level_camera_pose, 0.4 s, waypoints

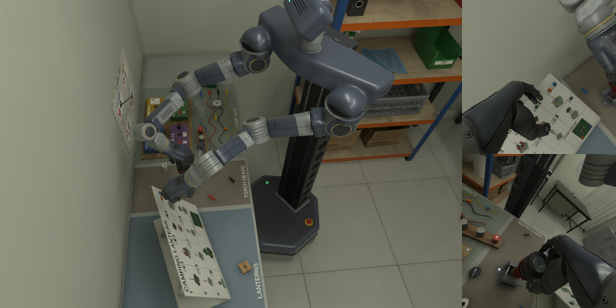R -200 1188 835, 0 100 0, 100 0 -2, 42, tips 15 8 125, 15 86 125, 7 44 74, -10 40 66, -21 39 60. L -179 1081 614, 0 100 0, 100 0 3, 50, tips 15 -14 124, 24 -79 125, 6 -80 126, -10 -40 66, -21 -39 59. Base. Camera 1379, 0 81 59, 100 0 0
R450797459500600500600500498042t500500500i500500500m500500500r500500500l500500500 L455770403500600500600500503050t500500500i500500500m500500500r500500500l500500500 B500500500

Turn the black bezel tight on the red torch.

R450797459500600500600500496035t500506500i500498500r500499499 L455770403499600500600501503050
